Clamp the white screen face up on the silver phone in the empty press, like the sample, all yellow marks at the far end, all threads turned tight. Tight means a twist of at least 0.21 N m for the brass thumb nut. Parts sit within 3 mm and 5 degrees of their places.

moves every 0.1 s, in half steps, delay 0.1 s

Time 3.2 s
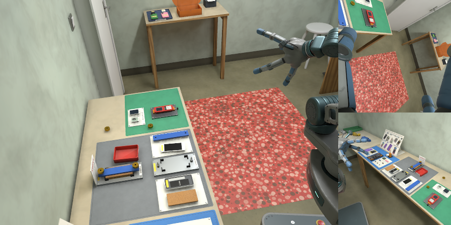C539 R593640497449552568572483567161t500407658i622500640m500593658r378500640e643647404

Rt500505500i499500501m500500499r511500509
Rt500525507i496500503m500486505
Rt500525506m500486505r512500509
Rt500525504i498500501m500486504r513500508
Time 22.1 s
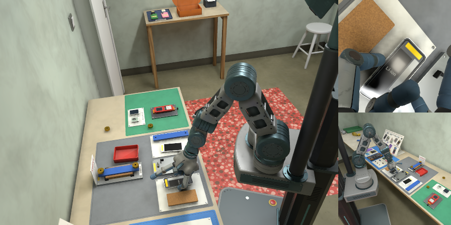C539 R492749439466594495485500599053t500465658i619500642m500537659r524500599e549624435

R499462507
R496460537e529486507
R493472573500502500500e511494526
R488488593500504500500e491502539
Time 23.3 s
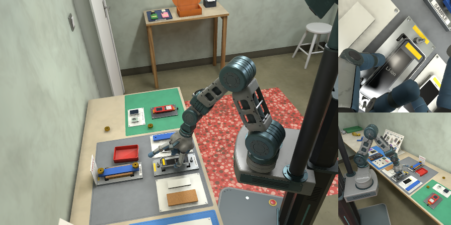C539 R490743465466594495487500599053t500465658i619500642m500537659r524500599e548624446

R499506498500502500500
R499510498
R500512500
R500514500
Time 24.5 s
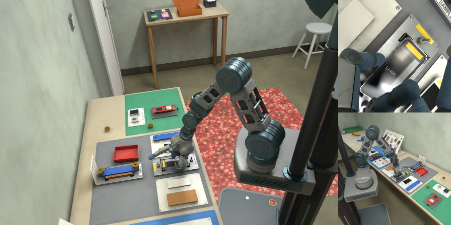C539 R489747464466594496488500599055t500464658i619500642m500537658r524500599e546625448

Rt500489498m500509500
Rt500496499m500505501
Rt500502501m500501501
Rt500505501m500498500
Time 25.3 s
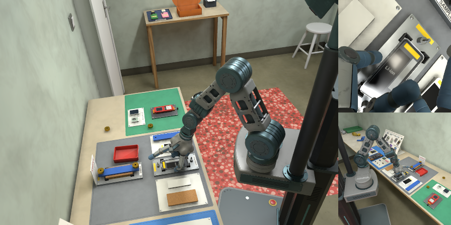C539 R489747464466594496488500599064t500459658i619500642m500541658r524500599e546626448

Rm500502500
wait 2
R501478506
R498458516500502496500
R495458548503504481500
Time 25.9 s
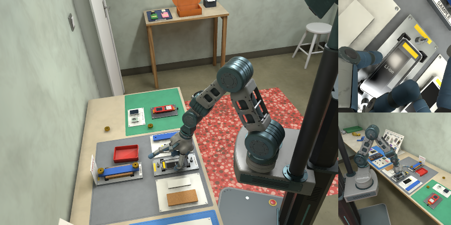C539 R490743466467594496488500599065t500459657i619500642m500543658r524500599e548624446

R488474582503508468500
R486486602503510462500
R488490602502510464500
R490494581502508471500
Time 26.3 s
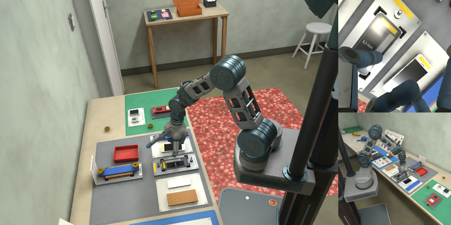C539 R488739484490600499494501600065t500459657i619500642m500543658r524500599e538626453

R492496556502506479500
R497498528
R500498509501500497500
hold
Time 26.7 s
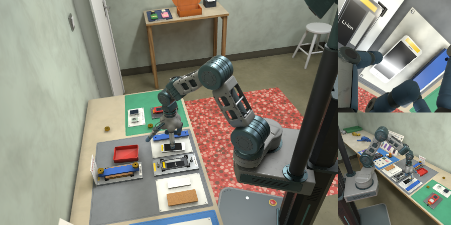C539 R487738492500600500497500600065t500459657i619500642m500543658r524500599e532628458

hold
hold
R502506499i505500496m500499500r458500556
R500512500r378500557
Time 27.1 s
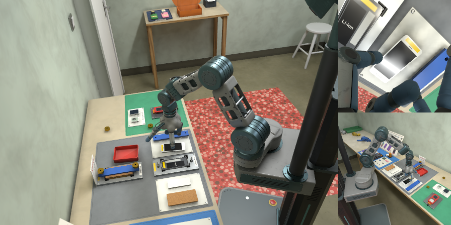C539 R487738492500600500497500600065t500459657i619500642m500543658r523500601e532628457

R500518500r365500533
R500524500r395500493e491514504
R500534500r447500476e488518507
R500540500e483520512
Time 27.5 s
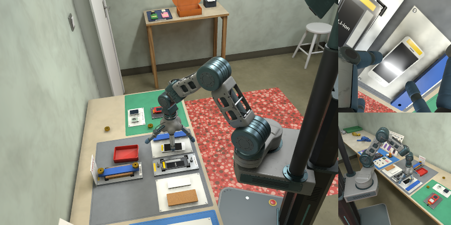C539 R487743492500600500497500600064t500459657i624500638m500542658r392500651e531630458

R498536501r489500491e485516511
R500526500e488512507
R502514499e495506502
Re498502501
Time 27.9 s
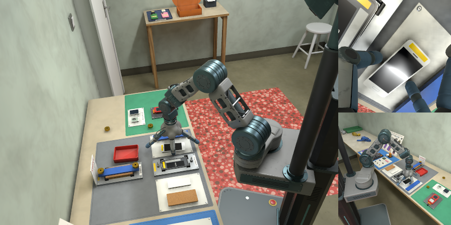C539 R487749492500600500497500600064t500459657i624500638m500542657r377500639e528633461

Rr499500499
R500502500t500499500
hold
Rt500505500m500495500
hold
Rm500495500
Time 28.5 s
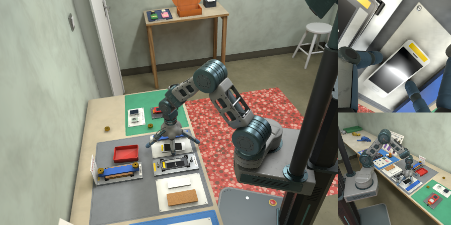C539 R487749492500600500497500600058t500462657i624500638m500539657r376500638e528633461

Rt500504500m500495500
Rt500503499i499500501m500495499r502500502
Rt500505499i496500503m500493498r507500506
Ri494500505
R500500500i493500506r507500505
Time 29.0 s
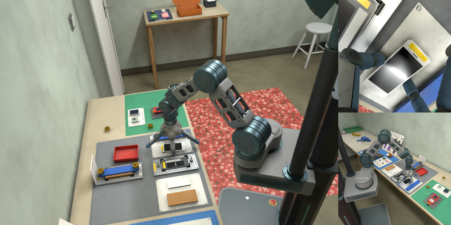C539 R487749492500600500497500600052t500465657i621500640m500535657r380500641e528633461

Ri493500505r507500505
Ri493500505r507500505
hold
Ri493500504r505500504
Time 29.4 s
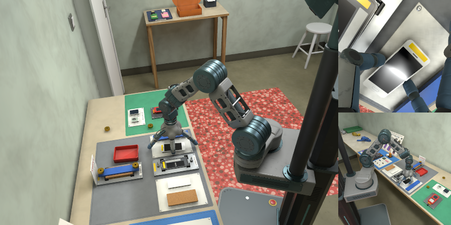C539 R487749492500600500497500600052t500465657i614500646m500535657r387500647e528633461

hold
hold
R500484500
R500470496
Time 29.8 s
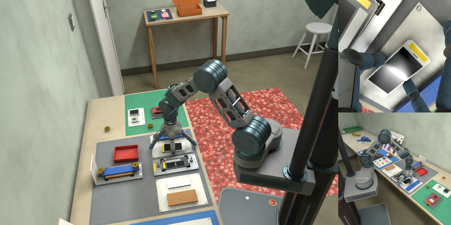C539 R487749492500600500497500600052t500465657i607500650m500535657r391500650e528633460

R501462478500498500500r499500499
R504468455499494498500
R504480430500490500500
R507494416500488500500i500500501r502500501
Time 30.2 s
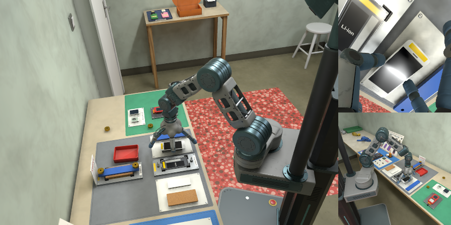C539 R487743487500600500495500600052t500465657i607500650m500535657r391500650e531629456

R507504416500490500500
R506508425500492500500
R504508439
R502508455
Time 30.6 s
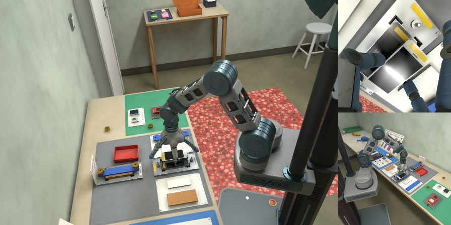C539 R489743470500600500488500599052t500465657i607500651m500535657r393500651e535627447

R502506475
hold
hold
hold
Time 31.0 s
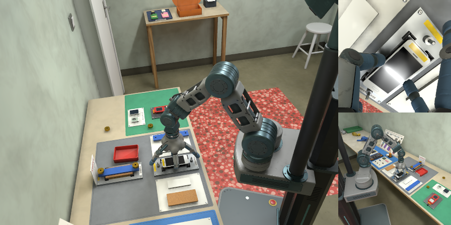C539 R489744464500600500487500599052t500465657i607500651m500535657r393500651e536627444

hold
R499502503
R499506503e498510501
R498510501
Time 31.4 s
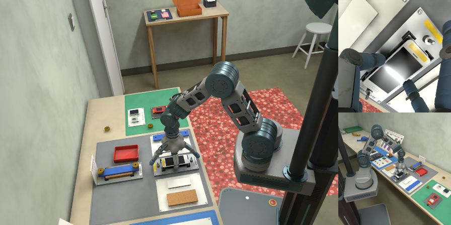C539 R489744464500600500487500599052t500465657i607500651m500535657r393500651e535628444

R500510500
R500512500
R500512500
hold
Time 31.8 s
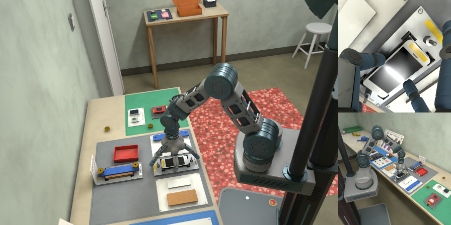C539 R489747464500600500487500599052t500465657i607500651m500535657r393500651e534629445

hold
hold
Rt500503499m500496499
Rt500501500m500499500
Rt500499500m500501500
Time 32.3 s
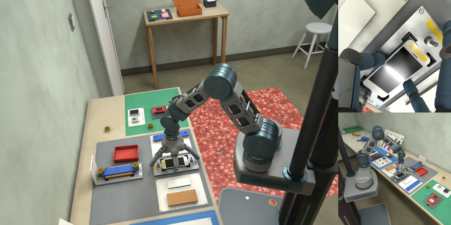C539 R489747464500600500487500599052t500465657i607500651m500536657r393500651e534629445

Rt500496500m500503500
Rt500495500m500505500
Rm500504500
Rt500497500i506500496r494500496
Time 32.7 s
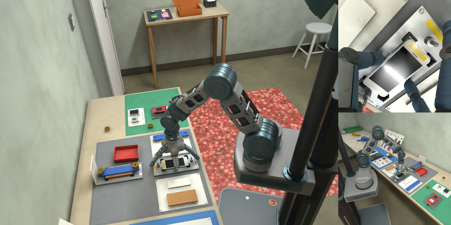C539 R489747464500600500487500599061t500460657i607500651m500540657r393500651e534629445

Ri511500492r489500492
Ri512500491r488500491
Ri510500492r490500492
Ri507500494r493500495
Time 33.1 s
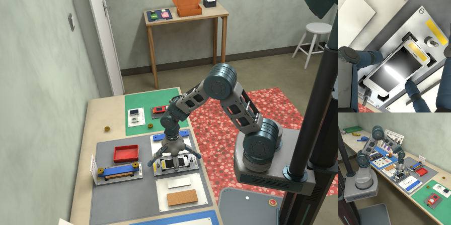C539 R489747464500600500487500599064t500459657i619500643m500541657r381500642e534629445

Ri505500496r495500496
hold
hold
R500478500
R500456500
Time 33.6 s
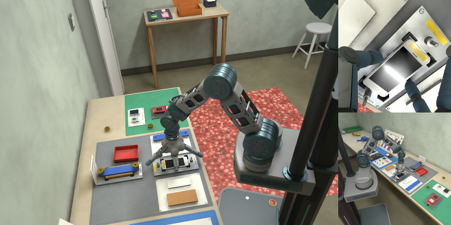C539 R489747464500600500487500599064t500459657i624500638m500541657r376500638e535628444

R500446500
R500452500
R500472500
hold
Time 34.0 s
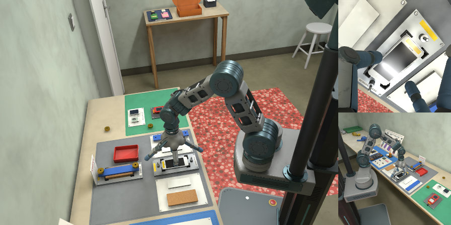C539 R489737464499600500487500599064t500459657i624500638m500541657r376500638e539625442

hold
Rm500501500
Rt500492502i496500503m500508502r504500503
Rt500476505i487500511m500525505r514500511
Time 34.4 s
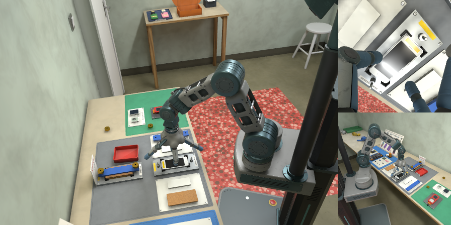C539 R489736464500600500487500599065t500458657i624500638m500542657r376500638e540625442

Rt500463503i477500516m500541503r523500516
Rt500459497i475500515m500541498r525500515
Ri481500509m500530495
Rt500486497r510500505
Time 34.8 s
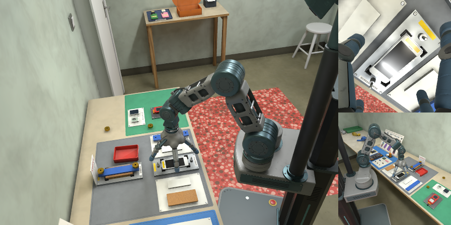C539 R489736464500600500487500599157t500411659i598500656m500587659r402500656e540625442

Rt500495499i496500502
Ri499500501
Rt500500498i509500496m500503498r496500497
Rt500510502i513500493m500492502r502500500
Rt500525507i513500493m500486505r514500505
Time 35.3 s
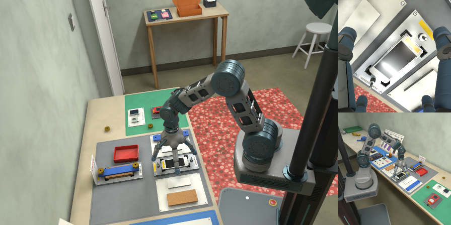C539 R489736464500600500487500599161t500407657i595500657m500594657r405500657e540625442

Rt500525505i513500492m500486504r514500505
Rt500521503i512500492m500486504r514500504
Rt500513500i510500493m500485503r514500504
Rt500512499i507500495m500487502r515500503
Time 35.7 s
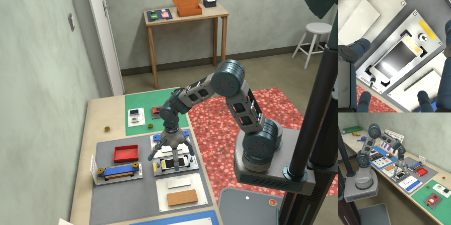C539 R489736464500600500487500599122t500436663i614500646m500577662r420500662e540625442

Rt500510498m500490501r515500502
Rt500509497m500493500r515500501
Rt500509497m500494500r515500501
Rt500509496m500495499r515500500
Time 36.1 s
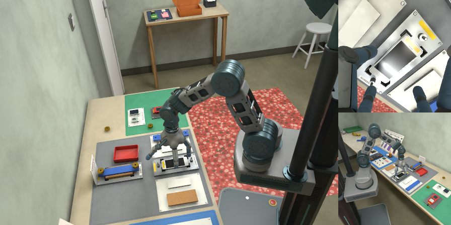C539 R489736464500600500487500599099t500448661i618500643m500566664r436500664e540625442

Rm500495500r515500500
Rm500495499r515500499
Rm500495499r514500498
R501500488499498503500m500496499r514500498
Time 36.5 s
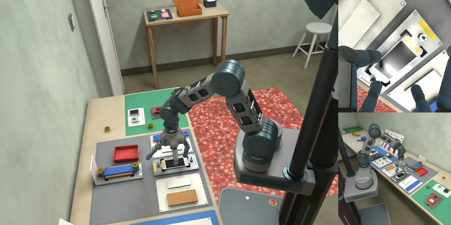C539 R489736464500600500487500599084t500457657i619500643m500559663r454500665e540625442

R507500466499498507500m500495499r514500497
R511502436499500513500m500495499r514500497
R517504409498500521500r514500496
R520504393497500523500m500496498r514500495
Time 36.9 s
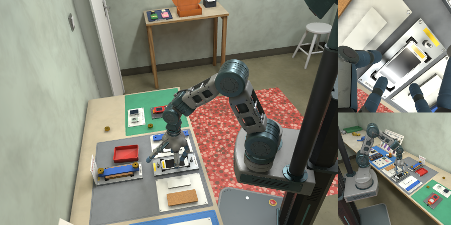C539 R490737455493600499487500599077t500457657i619500643m500553662r472500661e547623437

R522504386496500526500m500496499r513500495
R520506386496500526500m500496498r513500494
R519506391495500524500m500496498r513500493
R517504405496500521500m500496498r512500493
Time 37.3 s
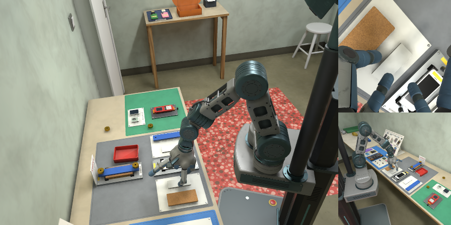C539 R494738431475597497487500599072t500457657i619500643m500548660r488500655e559620427

R514502428497500517500m500496498r512500492
R508502455498500510500r511500492
Rr511500492
Rr511500492
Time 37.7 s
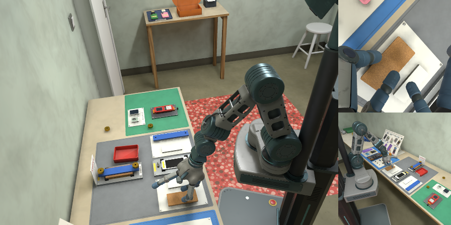C539 R496738418465594496487500599068t500457657i619500643m500544658r501500647e563620424

Rr510500491
Rr510500490
R500502500r509500490
R498518501r509500490
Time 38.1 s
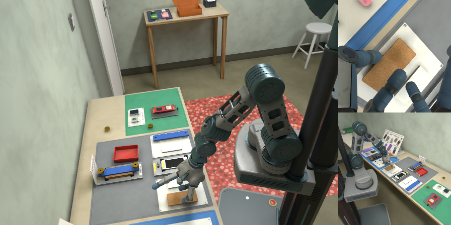C539 R496738418465594495487500599068t500457657i619500643m500543657r515500635e563620424

R498534501r506500491
R498540501r504500493
R500534500499500503500r502500494
R500528500r502500495
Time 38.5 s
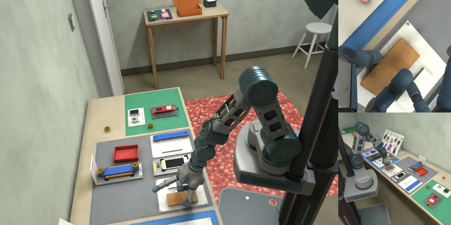C539 R496744418465594495487500599068t500457657i619500643m500543657r522500626e558622423

R500522500r501500495
Rr501500495
Rr501500495
Rr501500495
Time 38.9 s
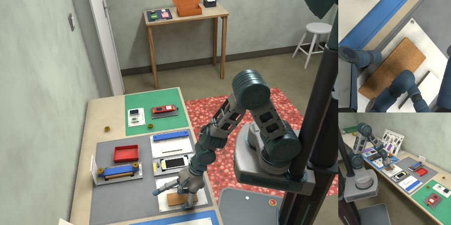C539 R496749418464593495487500599068t500457657i619500643m500543657r524500619e553624423

Rr501500495
Rr500500495
Rt500508500m500492500r500500495
Rr500500495
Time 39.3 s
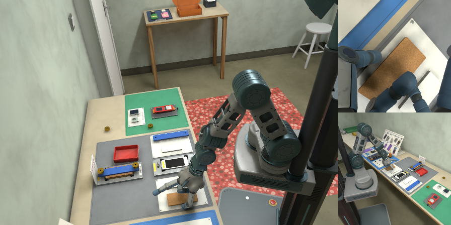C539 R496749418464593495487500599068t500457657i619500643m500543657r525500613e554624423

Rm500493500r500500495
Rt500503500m500496500r500500495
Rt500504500m500494499r500500495
Rt500506500m500491499r500500495
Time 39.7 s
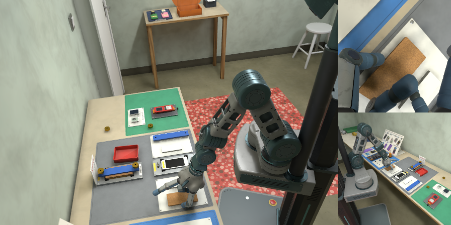C539 R496749418464593495487500599055t500464658i619500643m500537658r525500607e554624423

Rt500507500m500490499r500500496
Rt500507499m500489498r499500496
Rt500508498m500488497r499500496
Rt500508496m500489496r499500496
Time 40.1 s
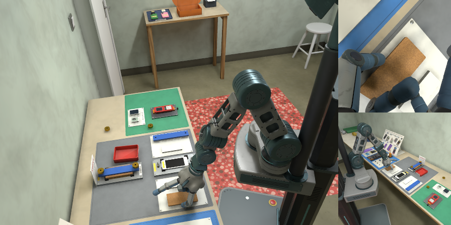C539 R496748418464593495487500599053t500465659i619500643m500537659r524500601e554624423

R500502500
hold
hold
R501486502
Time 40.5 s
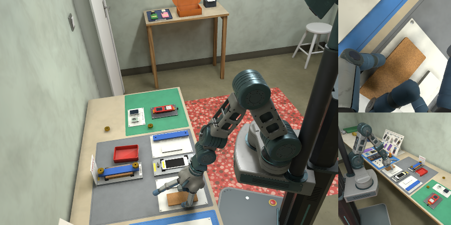C539 R496749418464593495487500599053t500465657i619500643m500537658r523500598e554624423

R500470504
R496462526
R492468552e522488521
R487480576e515498533
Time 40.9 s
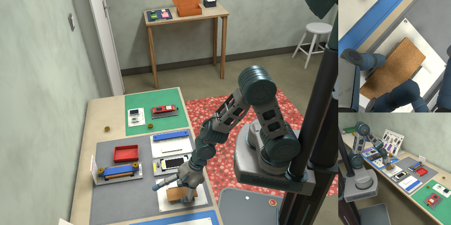C539 R495743421464593495487500599053t500466657i619500643m500537659r523500598e558622424

R488492591e500504539
R488500597e480504544
R486502596e476502544
R488502591
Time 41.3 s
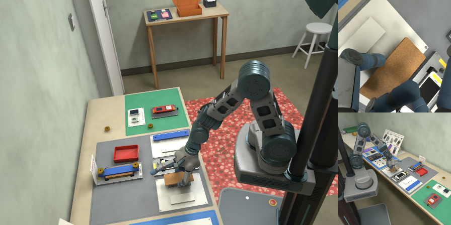C539 R492741442464593495487500599053t500466657i619500643m500537659r523500598e556622435

R489502584
R489504575
R490506566
R494504555
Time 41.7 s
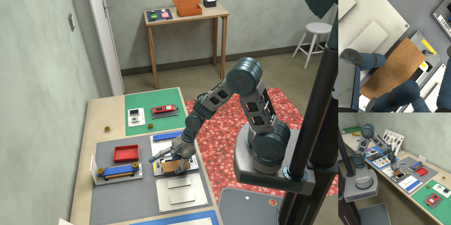C539 R490742458464593495487500599053t500466657i619500643m500537659r523500598e552623443

R496504545
R496502526
hold
hold
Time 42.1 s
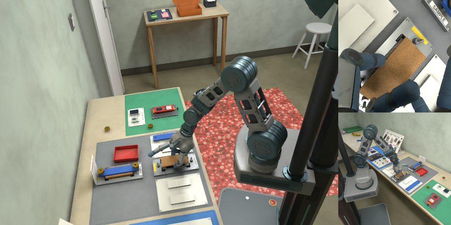C539 R489743465464593495487500599053t500466657i619500643m500537659r523500598e550624446

R500500500
hold
R500502500
R501504497
R501508497500502500500
R500512500
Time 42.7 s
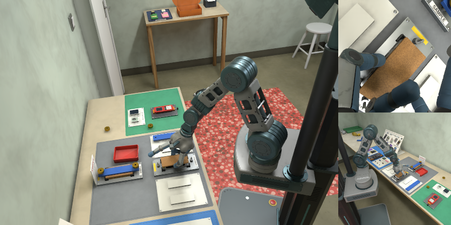C539 R489743464464593495487500599053t500466657i619500643m500537659r523500598e549624446

R500514500
R500516500
R500512500
hold
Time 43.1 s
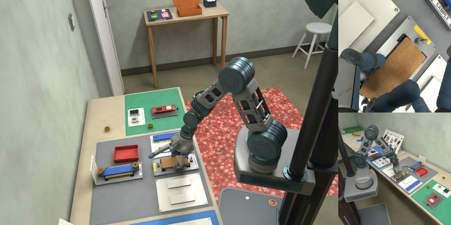C539 R489746464464593495488500599053t500466657i619500643m500537659r523500598e548625447

hold
hold
Rt500493500m500507500
Rt500489500m500508500
Rt500487500m500509500
